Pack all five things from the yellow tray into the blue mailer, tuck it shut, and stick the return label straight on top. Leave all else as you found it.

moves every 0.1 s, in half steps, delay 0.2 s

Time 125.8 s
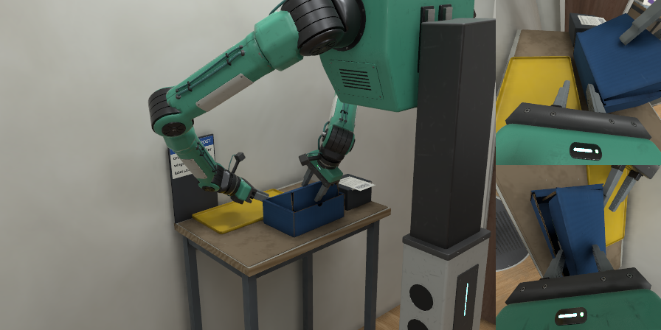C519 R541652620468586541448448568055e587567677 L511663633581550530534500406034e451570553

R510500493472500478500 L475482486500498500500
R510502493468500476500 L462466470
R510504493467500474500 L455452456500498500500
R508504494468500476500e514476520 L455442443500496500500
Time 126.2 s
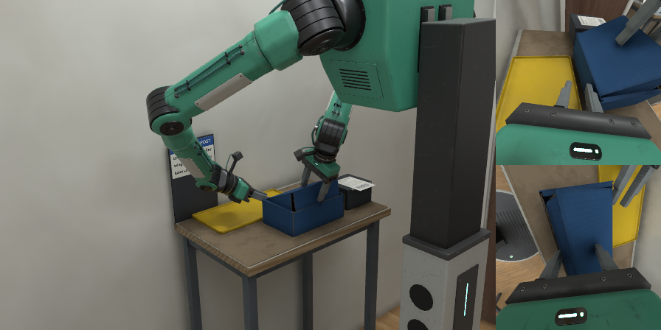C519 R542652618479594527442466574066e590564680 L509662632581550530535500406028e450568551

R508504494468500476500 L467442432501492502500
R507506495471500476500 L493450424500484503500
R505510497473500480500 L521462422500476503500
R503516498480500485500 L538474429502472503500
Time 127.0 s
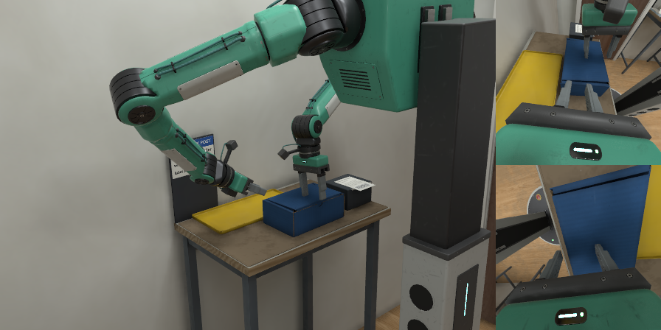C519 R543656617509599489439514578066e595560685 L505645605570552549556503417028e440553515

hold
hold
hold
hold
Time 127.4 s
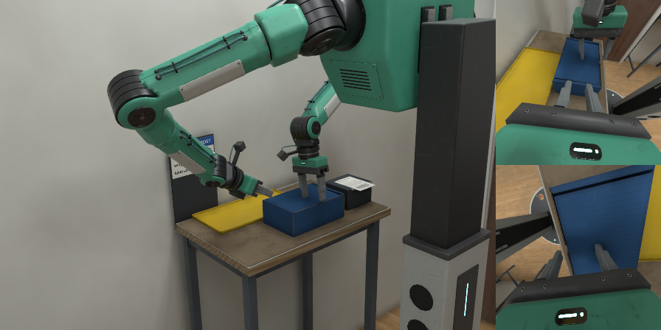C519 R543656617509599488439515578066e595561685 L509644601566553554562503421028e441553509

hold
L504498502
hold
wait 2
R506484501500500500460
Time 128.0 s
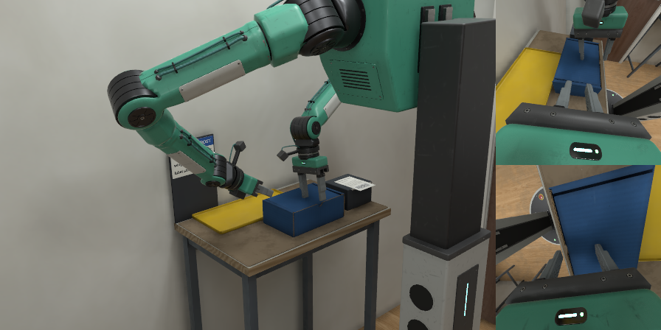C519 R543656617509599488439515578066e595561685 L509644601566553554562503421028e441553510

R510468503502498503460
R525462507512498514471
R544468513522496524500
R563474520529494534500
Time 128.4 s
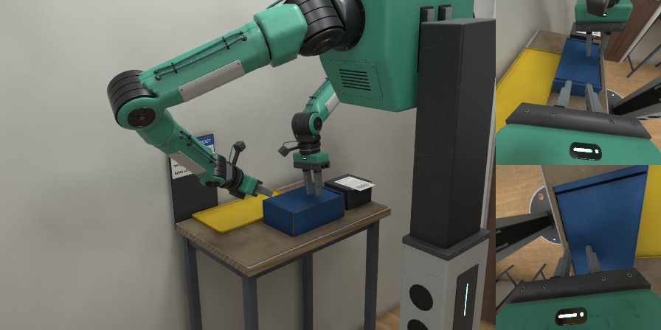C519 R544652618507599490438512578026e596559686 L509644601566553554562503421028e441553510

R573476524535494539500
R576476525538494544500
R572476526538494544500e599546502
R570480527538494547500e638568489
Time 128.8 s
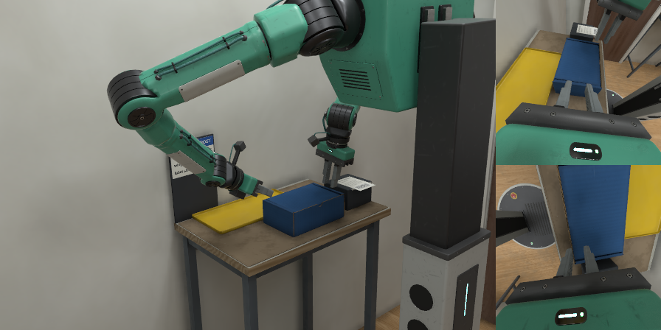C519 R558646622482598512436479574022e606557691 L509644601566553554562503421028e441553510

R571488528539494546500e663572474
R571498531541494545500e671560461
R569510532541494545500e668542451
R570522534541494545500e655526445
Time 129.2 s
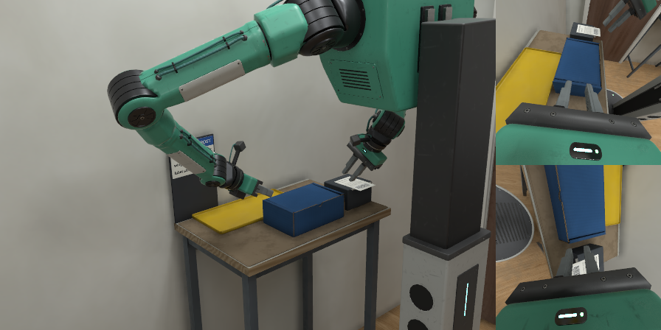C519 R573643628451579536447440560022e634570688 L509644601566553554562503421028e441553510

R570530534541492545500e637518441
R566534532539492541500e606514443
R561532528535492536500e577514449
R545522520527494528500e549512461
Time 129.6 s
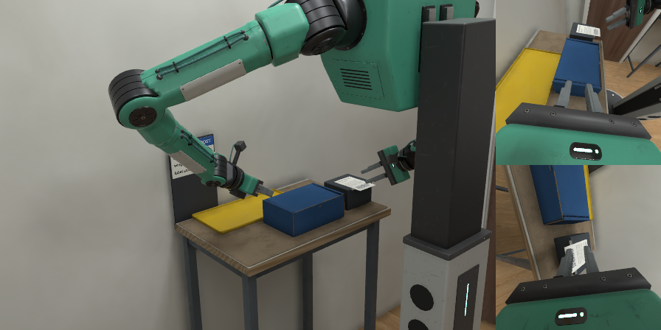C519 R588648635428546552469412536022e667577677 L509644601566553554562503421028e441553510

R530514511517496520500e524510476
R515506504508498511500
R506504501
hold
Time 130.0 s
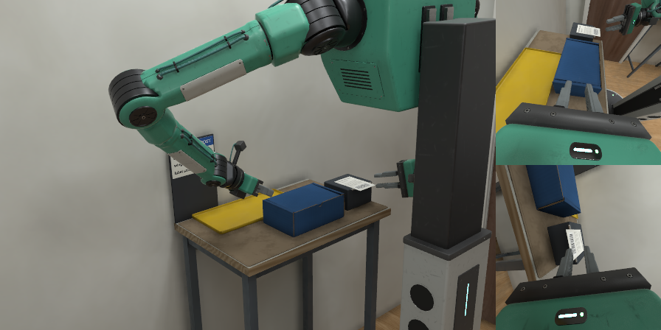C519 R597652639419522554486403519022e678579668 L509644601566553554562503421028e441553510

hold
R502498499
hold
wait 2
R499500498
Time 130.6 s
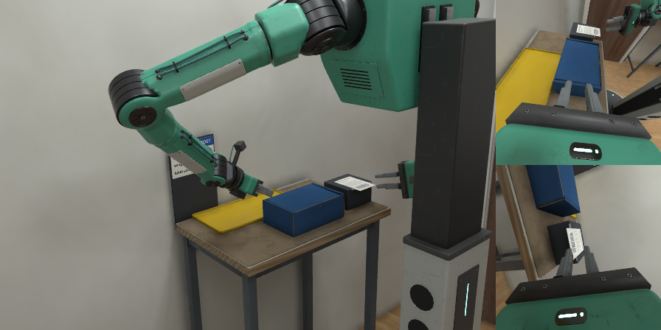C519 R597653639419522554486403518022e679580668 L509644601566553554562503421028e441553510

hold
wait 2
R494510502502500499494
R486520508
R474522516
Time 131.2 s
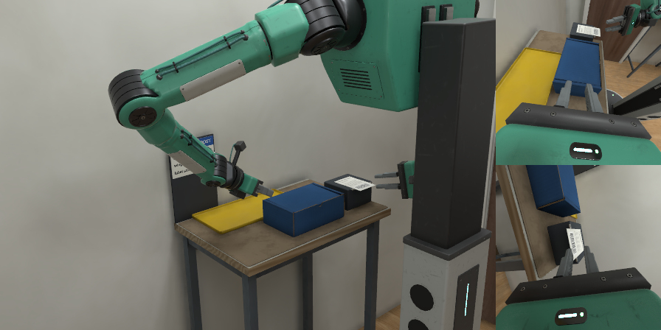C519 R597653639419522554486403518022e678580668 L509644601566553554562503421028e441553510

R468520520
R469516519
R478508513
R489502505
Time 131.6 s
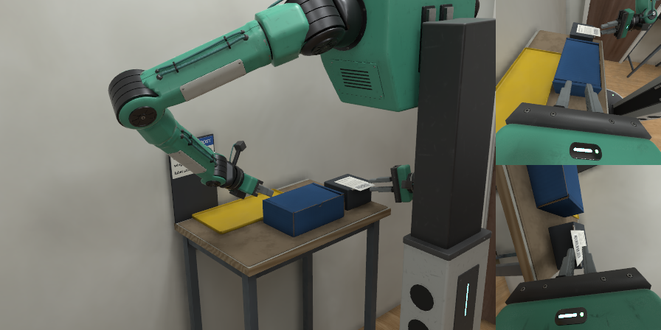C519 R591657642419521555486403518016e675582668 L509644601566553554562503421028e441553510

hold
hold
hold
hold
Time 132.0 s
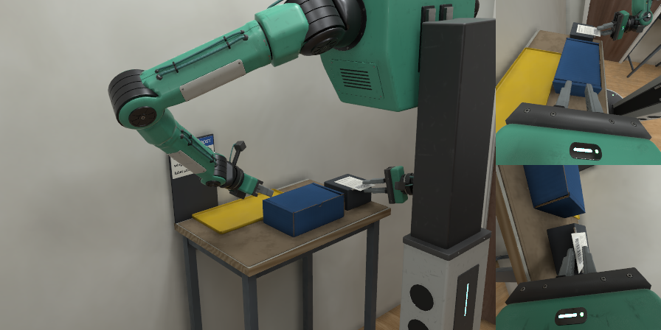C519 R588659644419522555486403518016e673583668 L509644601566553554562503421028e441553510

R502500499500500500495
hold
R502498499500500500497
R502498499
R502498499500500500497
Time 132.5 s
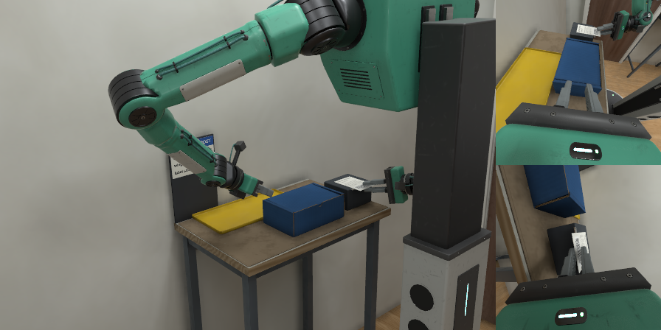C519 R588659644419522555486403518011e673583668 L509644601566553554562503421028e441553510

hold
R502504499
hold
R503496498497500500500
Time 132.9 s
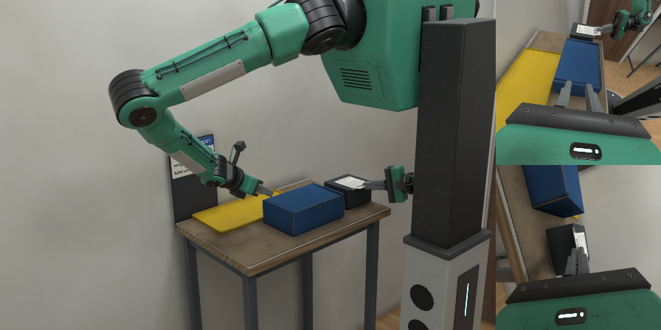C519 R588658644419521555486402517001e673583668 L509644601566553554562503421028e441553510

R508482494e504488509
R510458490
R511432485
R491424477
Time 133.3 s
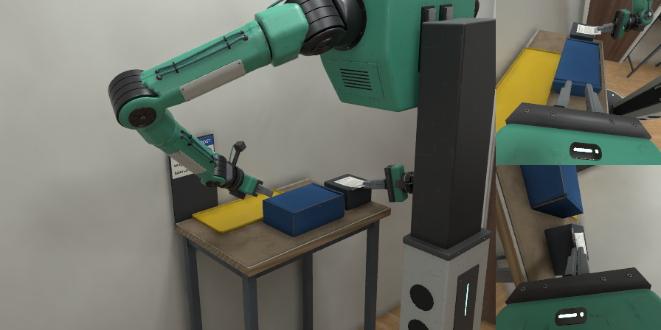C519 R588656644419521555486403518000e674582669 L509644601566553554562503421028e441553510

R457434467e489500508
R424456458500500500500e454532500
R401480452499498498500e432554489
R390494450e416564481
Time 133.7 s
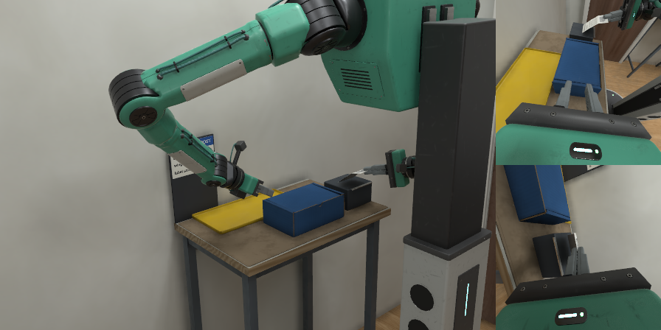C519 R586642639419522555486403518000e676578670 L509644601566553554562503421028e441553510

R387500447497500500500e408564474
R391500449e408558469
R397498450499500498500e411550467
R415498459e426538471
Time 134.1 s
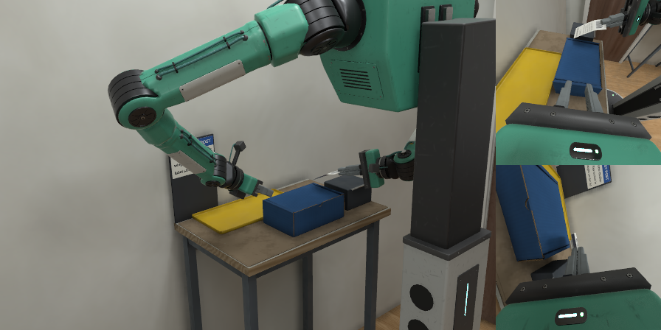C519 R562640629419523554485403520000e659591667 L509644601566553554562503421028e441553510

R443500471e449524480
R469500483
R488498494498498501500
hold
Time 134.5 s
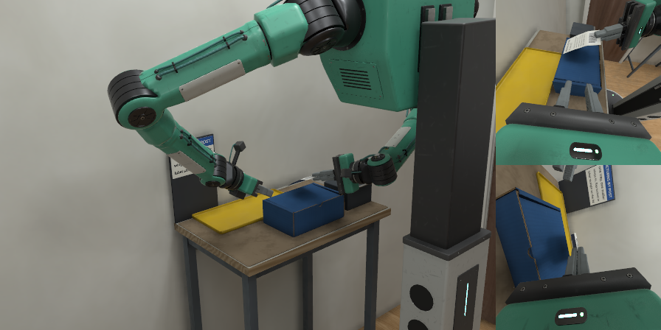C519 R543640620420524554484403520000e643600660 L509644601566553554562503421028e441553510

hold
hold
hold
hold
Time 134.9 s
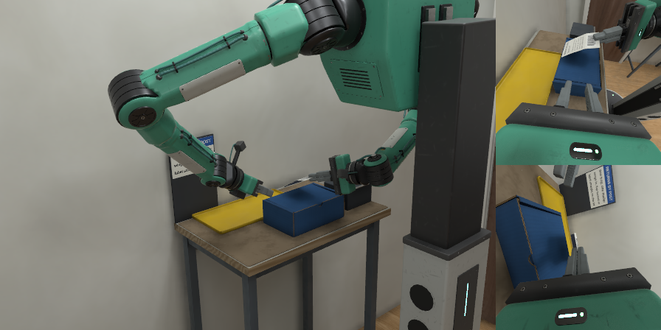C519 R541640620419524553484403521000e642600660 L509644601566553554562503421028e441553510

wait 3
R502512499 L510500508497500500500
R500524500 L520502518495500496500
R500532497499500498500 L531504534493500493500
R504532495498500497500 L542506546489502491500
R507530493495500496500 L552506557486502490500
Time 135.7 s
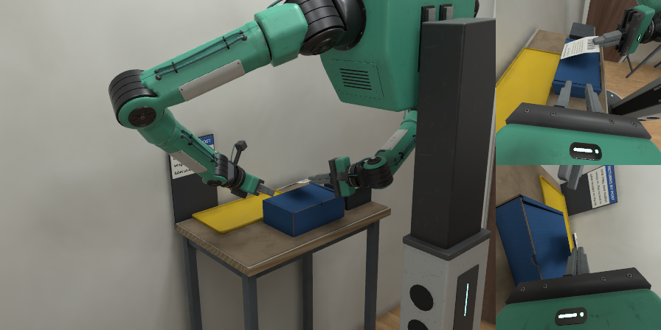C519 R541643620419524553484403520000e641601659 L510645603566553553562501421028e441554513

R510528493492500496500 L557510560485500489500
R509524491491500494500e497502500 L558510559486500490500
R509522491493500493500 L557510553491500494500
R505518494493500493500 L554512545495500496500
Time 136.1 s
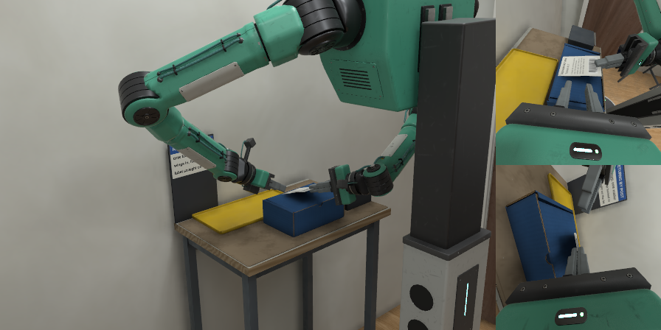C519 R542649618420529552482405524000e642602657 L520647614571552547561488421028e441557531

R505514497494500495500 L548514537
R503506498 L538520527
R503502498 L527524518500500500500
L513526508
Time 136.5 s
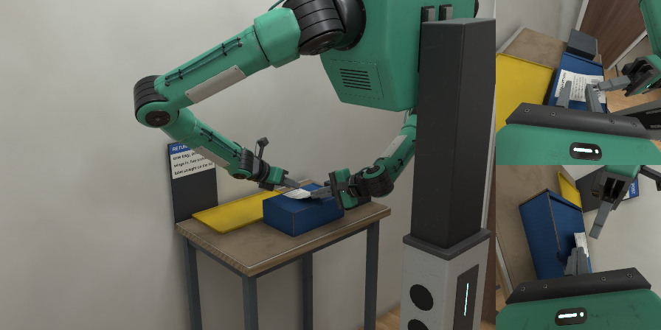C519 R542654617421535551477407529000e642603656 L532650625573552544560482422028e445562545

L506522501
L500520497
L500516497
hold
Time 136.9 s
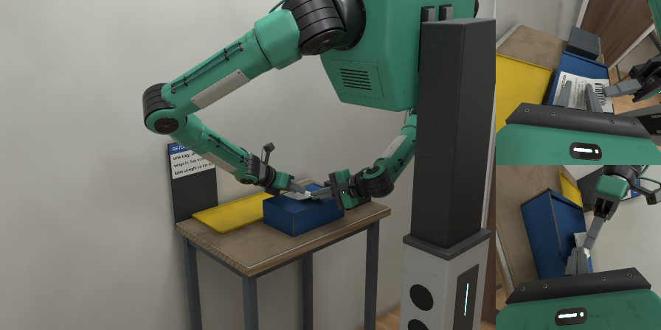C519 R543654617421535550477407529000e642603656 L535655627573552544560482422028e449567548

hold
hold
R502498499498500501514
hold
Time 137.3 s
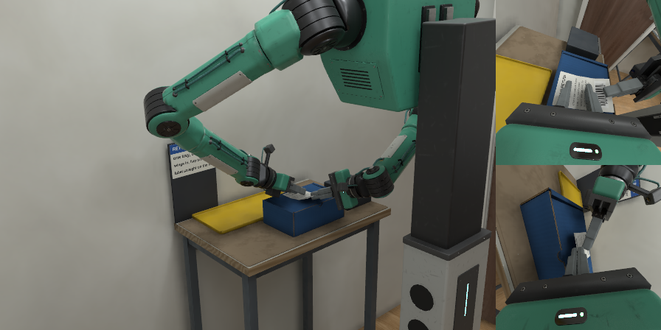C519 R543654617421535551477407529000e641603656 L535655628574551545560483421027e449569547

hold
R503500498
R505498497
R512492486
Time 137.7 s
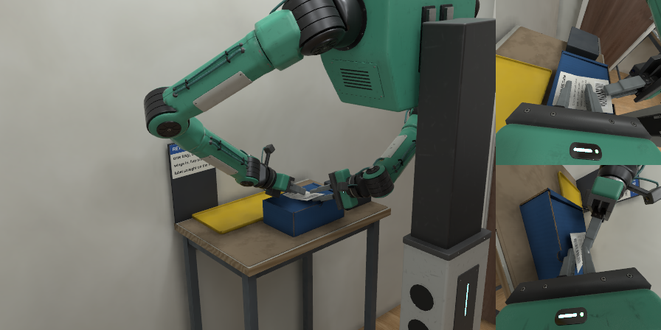C519 R543654617421535551478407530014e642603656 L535655628574551545560483421027e449569547

R523484474499500498500 L498512497
R542472466498500497500e520500498 L499498496
R561462465494500495500e534494503 L503486493498500504500
R574454473490500492500e551482510 L515478482505500507500
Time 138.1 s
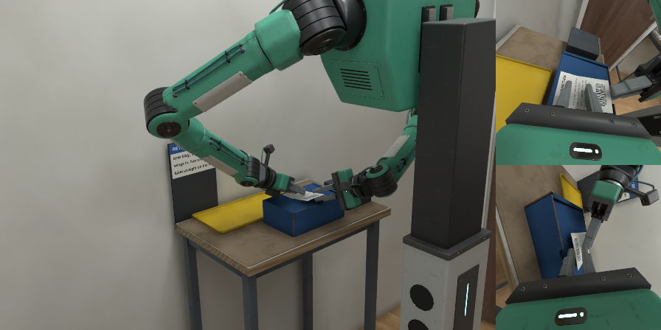C519 R545653614421536550477407530014e643603655 L535655628574550545560483421027e449569547

R583452483486500490500e560474516 L526482467511500512500
R570460488489500491500 L528498463514500512500
R546472492494500495500 L524516468512500511500
R520486498 L513526481509500506500
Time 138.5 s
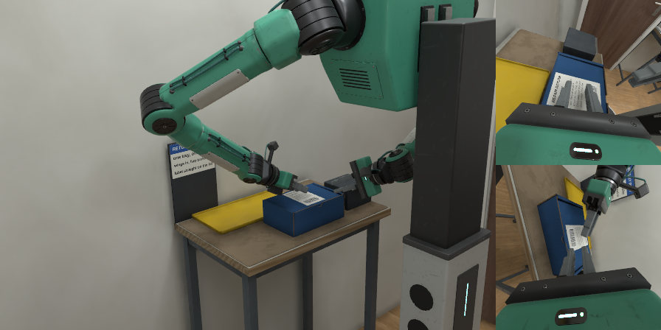C519 R560644609424544547471411537014e653600657 L538653624571553547561489421028e448566545

L504526492
R499500498500500500500 L500516500501500502500
L502512499502500503500
L500512497505498507500
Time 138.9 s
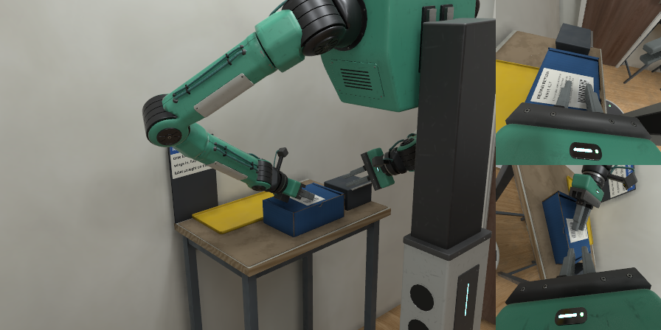C519 R566640608425548546469413539014e658598659 L541656620568552551561497421028e450572539

L499512496507498510500
L499510496507500510500
L497508500507500510500
hold
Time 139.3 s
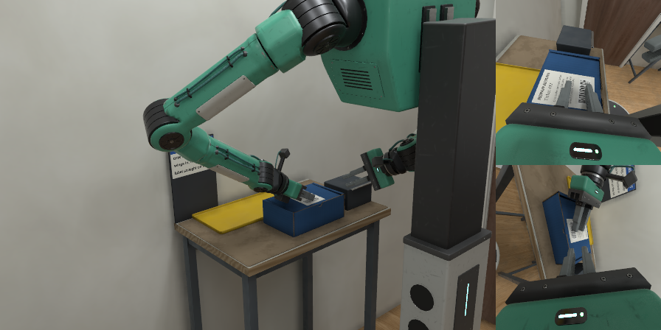C519 R566640608425548546469413539014e658598658 L541656620567552554561504421028e451574537

hold
L500510497500498503500
hold
hold
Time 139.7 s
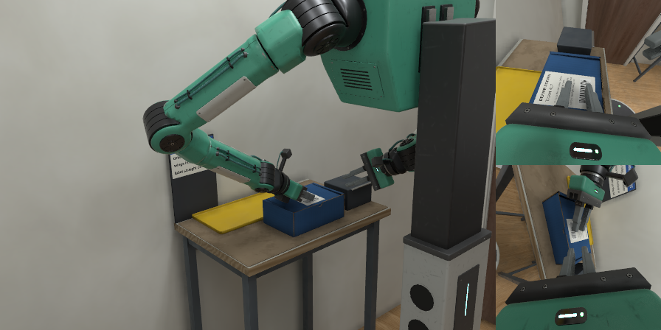C519 R566640608425548546469413539014e658598658 L541656620565552555560509421028e451575536

hold
hold
hold
R500500500
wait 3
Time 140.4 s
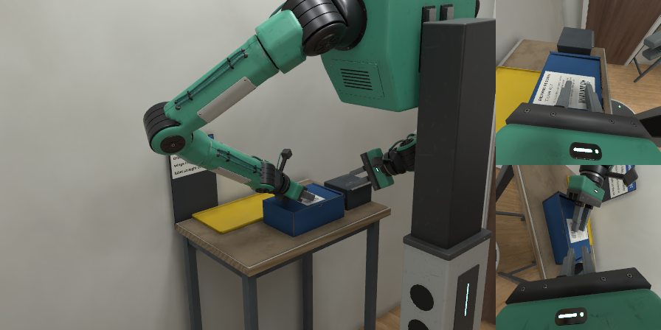C519 R566640608425548546469413539014e658598658 L541656620565552556561509421028e451575535

R502498499500500500526 L497490495496500501500
L490468492492500499500
L470450482493500497500
L443446464495500496500
L420448449
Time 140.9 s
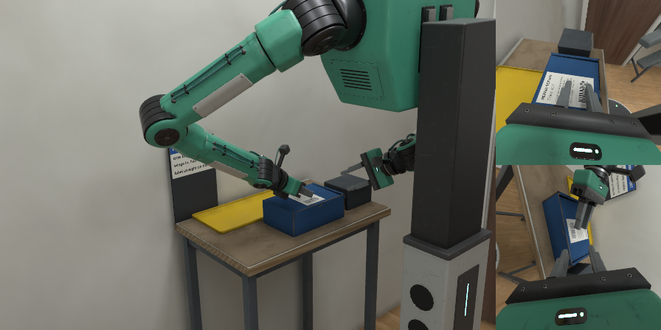C519 R566640608425548546469414539040e658598658 L539652619565553554561505421028e449571537

L405452442
R500500497 L405458442500502500500
L414464448
L438472463
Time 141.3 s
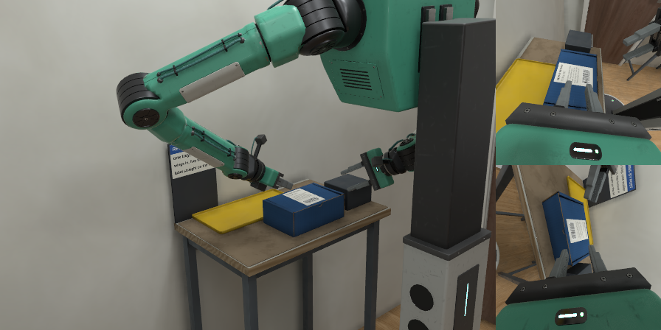C519 R566640608425548546469413539040e658598658 L521641608566553553561503421028e441557523

L461482476
L482490488
hold
L502498499
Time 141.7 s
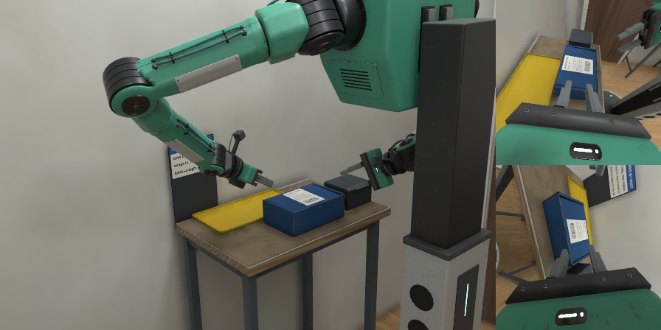C519 R566640608425548546469413539040e658598658 L508636601566553553561503421028e439547510

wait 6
R504500499
hold
hold
R502498499
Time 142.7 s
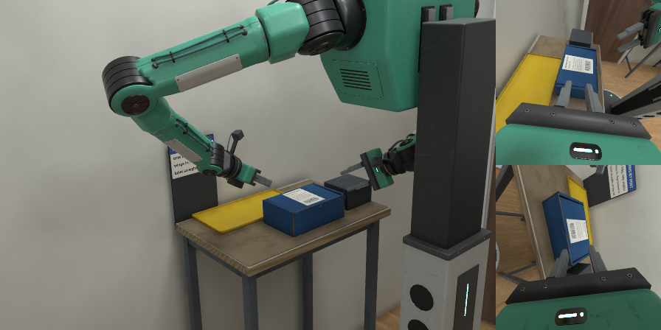C519 R566640608425548546469413539040e658598658 L508636601566553553561503421028e439546509

hold
hold
hold
hold
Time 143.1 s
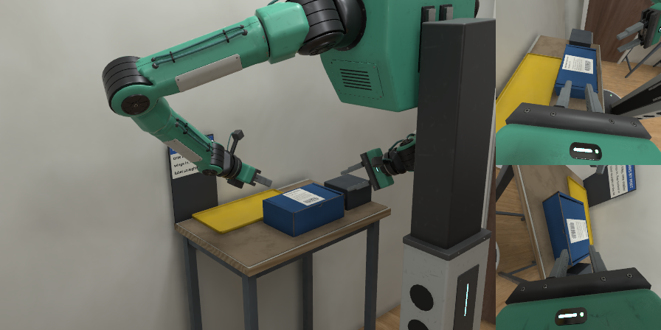C519 R566640608425548546469413539040e658598658 L508636601566553553561503421028e439546509

hold
hold
hold
hold
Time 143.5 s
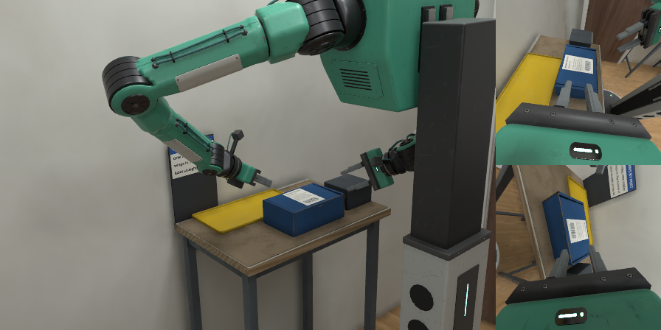C519 R566640608425548546469413539040e658598658 L508636601566553553561503421028e439546509

done
